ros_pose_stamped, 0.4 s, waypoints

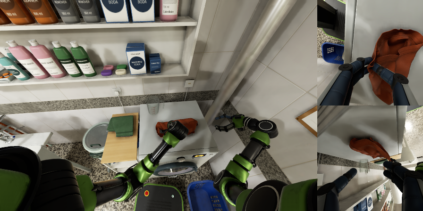R 536 -362 1059, 18 80 -58, -97 25 5, 60, tips 0 -39 146, 12 38 147, -12 38 147. L 452 -57 979, 3 -3 -100, 96 28 2, 0, tips 0 9 143, 12 -2 146, -12 -2 146. Base. Head 5 48. Camera 112 4 1674, 66 6 -75, 9 -100 0
right_pose: {position: {x: 0.5361, y: -0.3616, z: 1.0594}, orientation: {x: -0.534, y: 0.710, z: 0.297, w: 0.351}}
right_gripper: {position: 0.0601}
right_thumb: {thumb_x: 0.0000, thumb_y: -0.0392, thumb_z: 0.1456}
right_index: {index_x: 0.0115, index_y: 0.0381, index_z: 0.1467}
right_middle: {middle_x: -0.0115, middle_y: 0.0379, middle_z: 0.1466}
left_pose: {position: {x: 0.4520, y: -0.0573, z: 0.9794}, orientation: {x: 0.601, y: 0.799, z: -0.002, w: 0.019}}
left_gripper: {position: 0.0000}
left_thumb: {thumb_x: 0.0000, thumb_y: 0.0085, thumb_z: 0.1432}
left_index: {index_x: 0.0115, index_y: -0.0025, index_z: 0.1457}
left_middle: {middle_x: -0.0115, middle_y: -0.0023, middle_z: 0.1464}
base: {forward: 0.0000, left: 0.0000, turn_left: 0.000}
head: {pan: 0.086, tilt: 0.839}

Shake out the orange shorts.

right_pose: {position: {x: 0.5358, y: -0.3614, z: 1.0596}, orientation: {x: -0.534, y: 0.710, z: 0.296, w: 0.351}}
right_gripper: {position: 0.0606}
right_thumb: {thumb_x: 0.0000, thumb_y: -0.0395, thumb_z: 0.1456}
right_index: {index_x: 0.0115, index_y: 0.0384, index_z: 0.1468}
right_middle: {middle_x: -0.0115, middle_y: 0.0382, middle_z: 0.1467}
left_pose: {position: {x: 0.4687, y: -0.0636, z: 1.0540}, orientation: {x: 0.588, y: 0.803, z: -0.017, w: 0.093}}
left_thumb: {thumb_x: 0.0000, thumb_y: -0.0191, thumb_z: 0.1260}
left_index: {index_x: 0.0115, index_y: 0.0200, index_z: 0.1321}
left_middle: {middle_x: -0.0115, middle_y: 0.0228, middle_z: 0.1312}
base: {forward: 0.0000, left: -0.0001, turn_left: 0.000}
